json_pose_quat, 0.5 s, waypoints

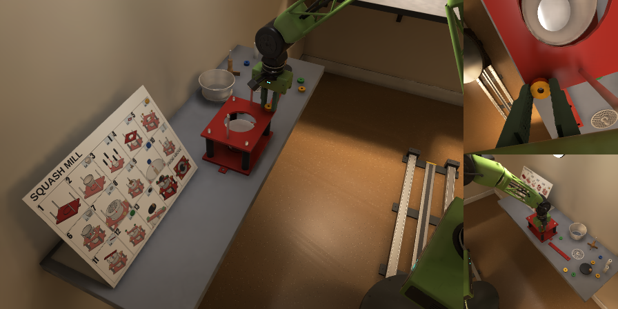R 753 68 119, 1 0 -100, 99 17 1, 25. Base. Camera 247 839 855, 45 -53 -72, -76 -66 1
{"arm": {"position": [0.753, 0.068, 0.119], "rotation": [0.002, 0.645, 0.764, 0.001], "gripper": 0.025}, "base": [0.000, 0.000, 0.000]}

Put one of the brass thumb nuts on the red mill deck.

{"arm": {"position": [0.753, 0.069, 0.118], "rotation": [0.003, 0.895, 0.446, 0.001], "gripper": 0.000}}
